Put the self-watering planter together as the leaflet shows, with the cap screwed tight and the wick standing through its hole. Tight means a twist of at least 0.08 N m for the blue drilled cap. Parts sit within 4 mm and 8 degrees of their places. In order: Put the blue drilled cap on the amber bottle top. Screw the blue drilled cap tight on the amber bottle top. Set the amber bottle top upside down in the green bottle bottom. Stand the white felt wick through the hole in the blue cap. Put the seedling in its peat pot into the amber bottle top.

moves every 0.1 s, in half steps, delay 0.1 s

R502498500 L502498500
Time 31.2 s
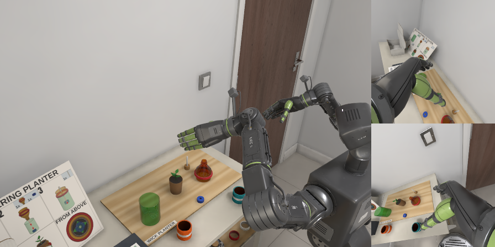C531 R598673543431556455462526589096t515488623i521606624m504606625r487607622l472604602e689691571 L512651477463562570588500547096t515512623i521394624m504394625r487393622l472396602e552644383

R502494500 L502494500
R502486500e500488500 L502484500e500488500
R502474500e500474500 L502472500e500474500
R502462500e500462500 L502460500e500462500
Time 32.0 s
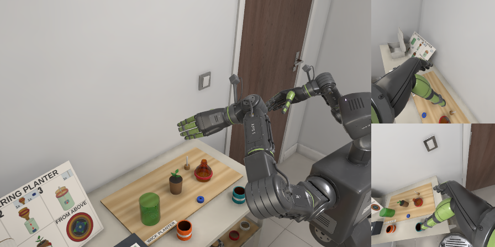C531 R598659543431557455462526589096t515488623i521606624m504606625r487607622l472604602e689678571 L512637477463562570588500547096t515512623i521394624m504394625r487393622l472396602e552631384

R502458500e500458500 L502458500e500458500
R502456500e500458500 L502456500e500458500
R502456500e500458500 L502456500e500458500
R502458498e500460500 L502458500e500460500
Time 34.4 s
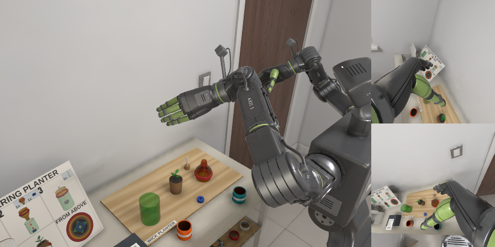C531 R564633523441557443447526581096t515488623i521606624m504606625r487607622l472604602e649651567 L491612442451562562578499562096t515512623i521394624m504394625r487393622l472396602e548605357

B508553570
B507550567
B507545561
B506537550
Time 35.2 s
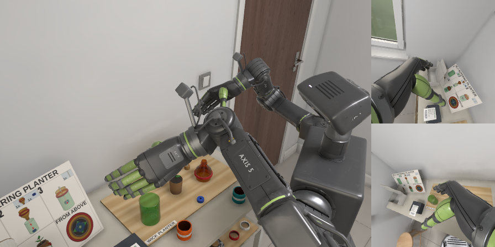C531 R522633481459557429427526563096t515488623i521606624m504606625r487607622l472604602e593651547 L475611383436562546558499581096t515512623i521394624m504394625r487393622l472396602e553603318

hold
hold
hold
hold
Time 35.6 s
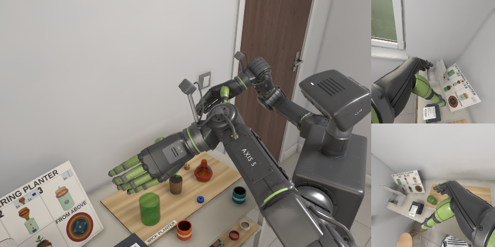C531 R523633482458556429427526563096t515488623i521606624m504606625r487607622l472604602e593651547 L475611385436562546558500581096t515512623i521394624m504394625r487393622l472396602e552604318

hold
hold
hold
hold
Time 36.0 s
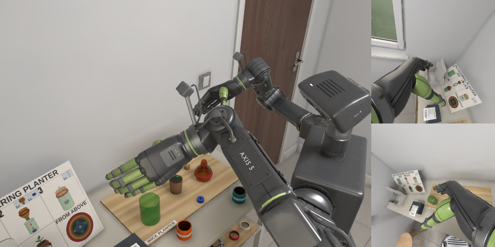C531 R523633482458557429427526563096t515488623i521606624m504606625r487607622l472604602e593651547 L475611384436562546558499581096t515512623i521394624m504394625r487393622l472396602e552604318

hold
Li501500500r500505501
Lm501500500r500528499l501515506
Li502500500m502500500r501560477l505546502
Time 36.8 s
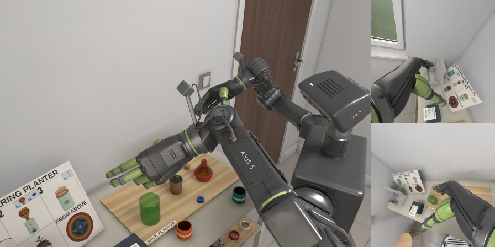C531 R523633482458556429427526563096t515488623i521606624m504606625r487607622l472604602e593651547 L475611384436562546558500581096t515512623i523394624m506394625r490460570l478462567e552604318

Lr500499497l500498495
Ll501500497
Ri501500500r500495501
Rm501500500r500472499l501485506
Ri502500500m502500500r501440477l505454502
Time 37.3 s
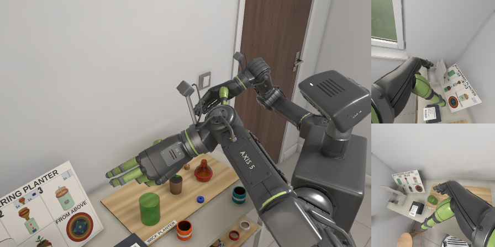C531 R523633482458557429427526563096t515488623i522605624m504606625r487597623l472601604e593651547 L475611384436562546558500581096t515512623i523394624m506394625r490459567l479461560e552604318

Rr502442452l507437477
Rr505467448l506453454
Rr503492468l504482457
Rr500499492l500499479
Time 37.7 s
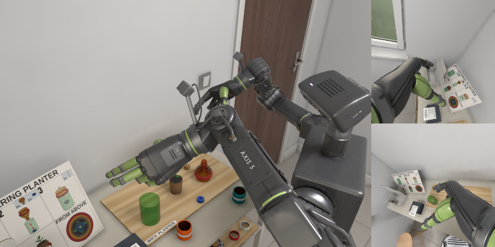C531 R523633482458557429427526563096t515488623i523606624m506606625r490540570l478538566e593651547 L475611384436562546558500581096t515512623i523394624m506394625r490459567l479461560e552604318

Rr500500497l501500495
R500504498500500498500t500509501i501488501m500491500l501500498 L502502500502502500500
R492516497502502496500t500512501i501485501m500488500 L498512500504506500500
R480536494505504490500t500513501i500487500m500488500r500500499 L490526499506514499500
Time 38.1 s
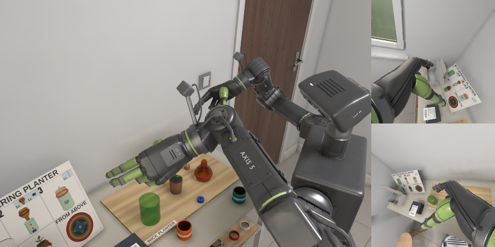C531 R522634481459557429427526563092t515493624i524598626m506601625r490540567l479538561e592651547 L475612384437561547559499581096t515512623i523394624m506394625r490459567l479461560e551606317

R469560489507504485500t500512500i500489500m500488500 L484546501510522499500
R463580487510506481500t500513500i500489500m500488500 L478564504514528499500
R463590487512508477500t500511500i500495500m500488500 L473578512516532499500
R465594489514508477500t500505500i500496500m500495500 L472584522512534499500
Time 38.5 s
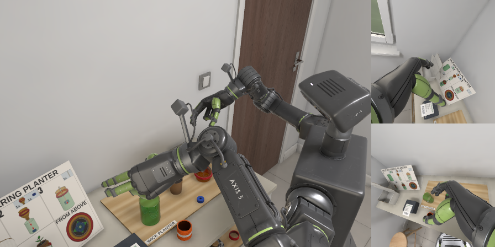C531 R515649479464566434433531568060t515509624i524583625m506586625r490540567l479539560e586654544 L470623386447557563572492568096t515512623i523394624m506394625r490459567l479461560e543628309

R470598493516506479500 L475588534508532501500
R480598496516506479500t501512499i499492500m500495499r500500498l500501498 L476588544506526501500
R488602499520506480500t500502500i500498500m500498500r500500499l500500499 L479588556502522500500e468584517
R492600503522506482500t500499500i500501500 L480584560496516500500e468564525
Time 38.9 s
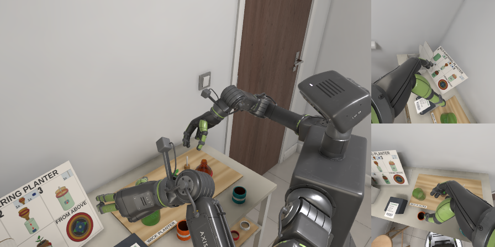C531 R509671478473579444442533574047t516517624i523578625m506580625r490540566l479539559e580659539 L464643394463554576586488550096t515512623i523394624m506394625r490459567l479461560e532655311

R498600504522504482500r500500501l500500501 L482578567494512499500e447586549
R501600506524504482500 L481572575494510499500e442590565
R505602511526504484500 L481570579492506501500
R511600513525502486500 L483566581490504501500
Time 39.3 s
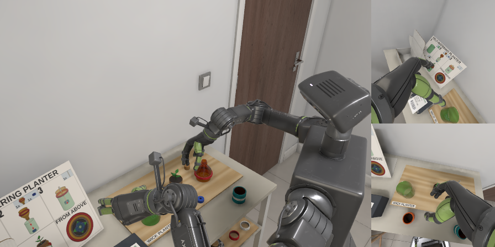C531 R509694480483590460449527581052t515513624i524580625m506580625r490540566l479539560e576665536 L460661409471557577590490542096t515512623i523394624m506394625r490459567l479461560e521672324

R518598518525500486500 L486564585488502499500
R522596522527498488500 L488562587486500499500
R524596522529498491500 L488560587486498501500
R526594524527498490500e495512491 L486560587488496501500
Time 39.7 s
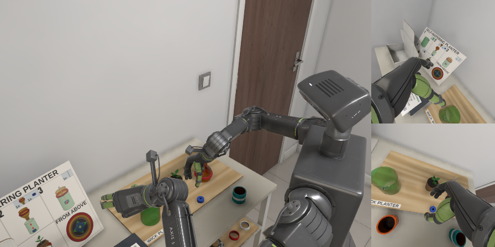C531 R512717484493597478450515585052t515513624i524580625m506580625r490540566l479539560e576671533 L456675428472564571591494541096t515512623i523394624m506394625r490459567l479461560e512684343

R528590527527496492500e497510494 L486562587488496499500
R526576526525496494500e495506493 L488562583488494499500
R520556520516496495500e493500493 L491564576488494501500
R513532513510498497500e494498495 L492560564488494501500
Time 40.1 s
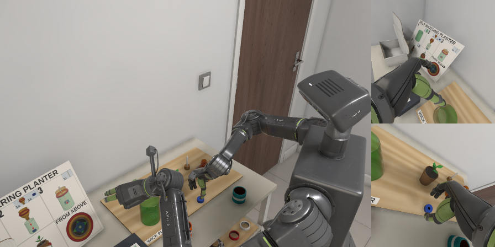C531 R518736490499600497449502586052t515513624i524580625m506580625r490540566l479539560e575672532 L452690446470571564589498545096t515512623i523394624m506394625r490459567l479461560e508690362

R508514505e496500496 L496548542492494499500
L500530522496496500500
L501514506
hold
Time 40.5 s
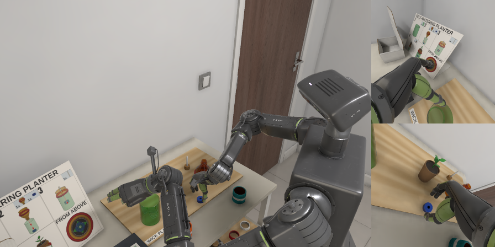C531 R519739492500600500448500585052t515513624i524580625m506580625r490540566l479539560e574672531 L451699454468574559588500548096t515512623i523394624m506394625r490459567l479461560e509693369

hold
hold
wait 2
R504496500 L504494500
hold
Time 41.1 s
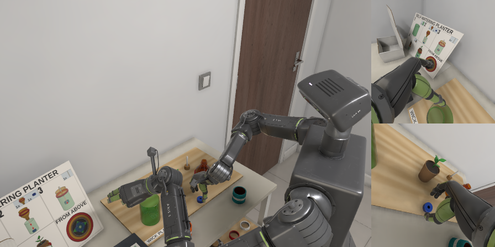C531 R519739492500600500448500585052t515513624i524580625m506580625r490540566l479539560e574672532 L451700454468574559588500548096t515512623i523394624m506394625r490459567l479461560e509693369

hold
hold
R504500500
R506502501
R508510501
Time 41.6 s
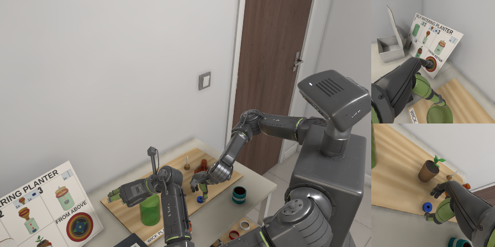C531 R519739492500600500448500585052t515513624i524580625m506580625r490540566l479539560e575672532 L451699454468574559588500548096t515512623i523394624m506394625r490459567l479461560e509692369

R510516501
R508520501
R504520500t500507500i500494500m501494500
R502516500t500513500i500488500m501488500
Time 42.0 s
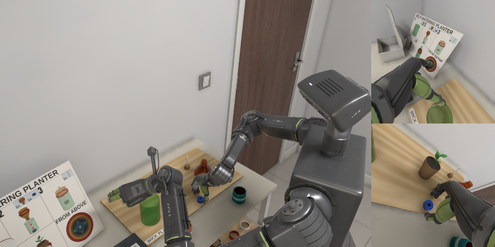C531 R521743492500600500448500585052t515513624i524580625m506580625r490540566l479539560e575674531 L451699454468574559588500548096t515512623i523394624m506394625r490459567l479461560e509692369

R502510500i500488500m500488500
R502504500t500511500i500487500m500488500
Rt500501500
Rt500505499i499497499m500500499r500500499
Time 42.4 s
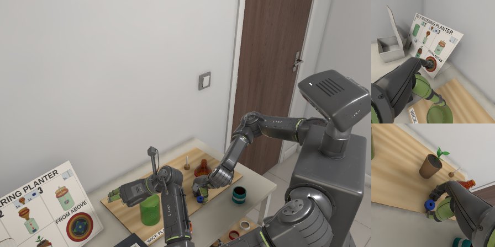C531 R520744492499600500448500586032t515521625i524571627m506565626r490540566l479539560e575675531 L451699454468574559588500548096t515512623i523394624m506394625r490459567l479461560e509692369

Rt501509498i499497498m500501499r500500497l500500498
Rt501513497i499496498m500500498l501500497
Rr500500497
Rr500500497l501501497
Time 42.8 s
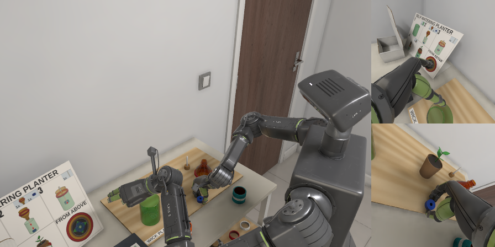C531 R520744492500600500448500585030t514522625i524569625m506564624r490540564l479539557e575675531 L451699454468574559588500548096t515512623i523394624m506394625r490459567l479461560e509692369

R504494502500498500500
R504482502500496500500r500500497l500500498 L504498502
R501458508500490500500t501512498i500496499m500497500r500500497l500500498 L515496507500502500500
R503438508500482500500t500509498i499494499m499495499l500500498 L533496517502504502500
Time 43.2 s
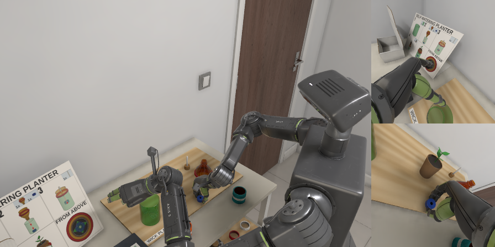C531 R521742492500600500446500584025t515526624i523567625m507566624r491540560l479540555e576672533 L452699454468574559588500548096t515512623i523394624m506394625r490459567l479461560e509693369

R504426518500474500500t500506499i499495499r499501497l500501498 L557496531506508503500
R505424531500468500500t500505499m500496499l500501498 L576498545508510503500e508518519
R508430545500466500500i500496499 L583498554510510503500e510520527
R509438555500464498500m500497499r500502499l500501499 L585500556510512503500e513522531
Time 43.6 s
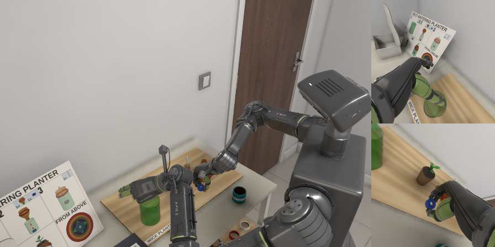C531 R521727497500600500430500571025t515525624i523567625m506564624r490541557l479541552e585660542 L464699462470571564591500542096t515512623i523394624m506394625r490459567l479461560e511697373

R508446565500464498500i500497499 L589504556510512503500e517524536
R510456571500464500500 L587506556510512501500
R511466575500464500500 L585508556510512501500
R511478577500464500500t500507498 L585510556510512503500
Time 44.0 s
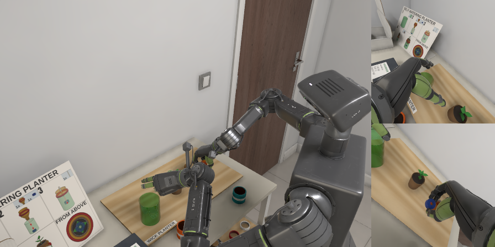C531 R523716512500600500413500550025t515525624i524566625m506564624r490542556l478542551e603652551 L483700475475566571594498534096t515512623i523394624m506394625r490459567l479461560e515702381

R509492577500466500500t500509498i499496499m500496499 L585514556510512503500e524522540
R510504569500468500500t501510498i499495499 L583520556510512503500e525520538
R506510549500476500500r500501499 L579524555510512503500e529522537
R503512528500484500500m500495498 L575532555510514503500e535524535
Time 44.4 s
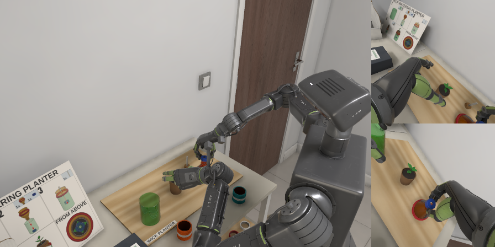C531 R525715528500600500404500527025t515526624i523566625m506564625r490542556l478542551e617651554 L502704488480560578597498525096t515512623i523394624m506394625r490459567l479461560e521708390

R501508510502492500500 L571540555510514503500e535524531
R502502500 L567546554510512501500e537524530
L561556554510512501500e538522526
R502496496500500500500 L552564551510512503500e534520519
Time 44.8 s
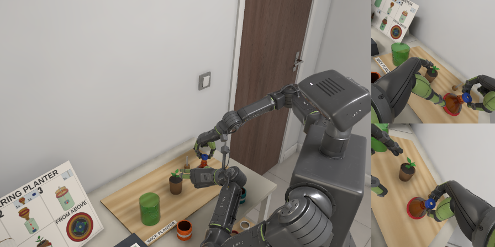C531 R525717530500600500402500522025t515525624i523566625m506564624r490543556l478542551e618651554 L517713501487554583599499516096t515512623i523394624m506394625r490459567l479461560e529713396

L538572546510512503500e531518513
R500498498 L527574539508512503500e525514508
L516560526506508501500e518510506
L507542513504504500500e510506503
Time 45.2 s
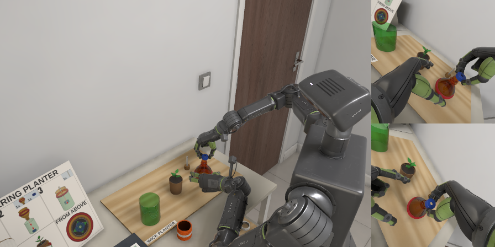C531 R525717531500600500402500522025t515525624i523566625m506564624r490543556l478542551e618651554 L525729511493548587600500508096t515512623i523394624m506394625r490459567l479461560e535716398

L502518504e504502500
R500496496 L500504500502502500500
hold
hold
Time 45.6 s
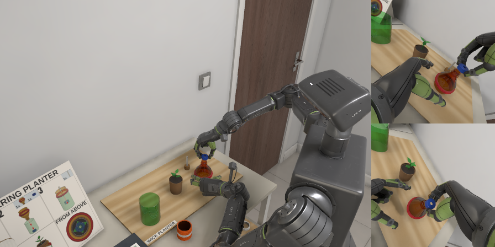C531 R525717530500600500402500522025t515525624i523566625m506564624r490543556l478542551e618651554 L526733513495547588600500506096t515512623i523394624m506394625r490459567l479461560e536716398

L500496496
hold
R500498496
R501496494
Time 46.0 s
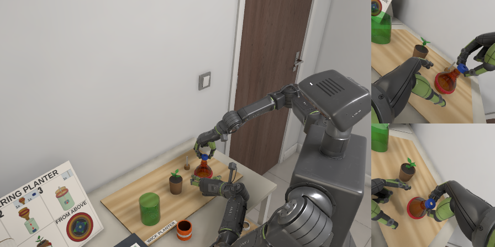C531 R525717530500600500402500522025t515525624i523566625m506564624r490543556l478542551e618651554 L526733513495547588600500506096t515512623i523394624m506394625r490459567l479461560e536716398

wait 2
R500498498
hold
Rt499510498m500495498 L500498502t500497501i500504501m500501500r500500499
L499500506t500493502i500506502m500504501r500500498l500500498
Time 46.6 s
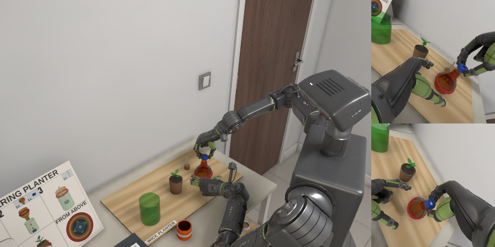C531 R525717530500600500402500522025t515525624i523566625m506564624r490543556l478542551e618651554 L526733513495547588600500506096t515512623i523395624m506394625r490459567l479461560e536716398

L497502516t500498501i500502501m500501500r500500499l500500499
L495506528500500500500i501499500m500502500l500500501
L495508536r500500501l500500501
L496510540i500499500e504486543
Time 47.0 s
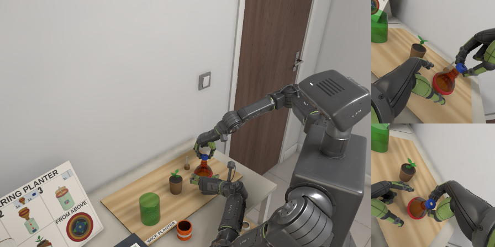C531 R525717530500600500402500522025t514525624i523566625m506564624r490543556l478542551e618651554 L525734518495547588600500506096t515509624i524397625m506396626r491459565l479461559e537716403

L498510540e494476546
Rt502510498 L499510536e494476544
L497506528t500487501i500510500m500511500
L498504520t500486501
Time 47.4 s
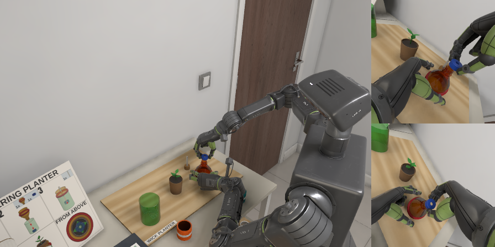C531 R525717530500600500402500522025t514525624i523566625m506564624r490543556l478542551e618651554 L524737527495547588600500506096t515509624i523398626m506397625r491460566l479461560e537711412

L501500510t500488500i500509499m500511500
Lt500504500i500509500m500499500
Li500511500
Lt500495500i500499500m500501500
